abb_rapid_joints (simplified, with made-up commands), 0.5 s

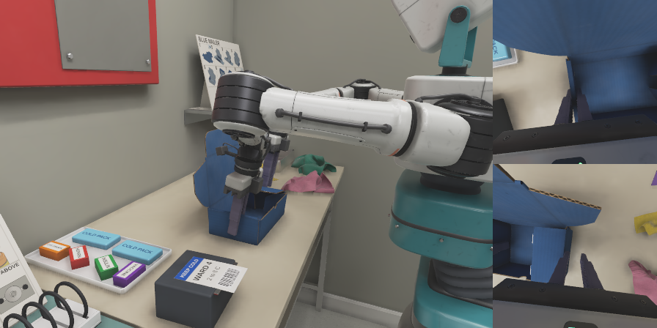R joints 96 32 -101 87 -85 73 -131, 539 -119 84, 11 14 -98, 10 -99 -13, 28. L joints 99 28 -113 98 -95 69 -102, 501 126 33, 17 3 -98, 13 -99 -1, 10. Torso joints 376. Base. Camera 75 784 429, 50 -83 -27, -85 -52 3
T_ROB_R: MoveAbsJ [96.2,31.6,-101.0,87.3,-85.0,72.5,-130.6], v10, fine, tool0;
T_ROB_R: g_MoveTo 28.5;
T_ROB_L: MoveAbsJ [98.7,28.3,-112.7,98.2,-95.2,68.9,-101.8], v10, fine, tool0;
T_ROB_L: g_MoveTo 9.7;
Set_torso [376.0];
Set_base [0.0,0.0,0.0];

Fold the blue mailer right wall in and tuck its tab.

T_ROB_R: MoveAbsJ [95.9,31.4,-101.3,87.6,-85.4,72.1,-130.2], v10, fine, tool0;
T_ROB_R: g_MoveTo 42.8;
T_ROB_L: MoveAbsJ [98.5,27.9,-112.8,97.7,-95.2,68.8,-101.8], v10, fine, tool0;
T_ROB_L: g_MoveTo 7.8;
Set_base [0.0,-0.2,0.0];
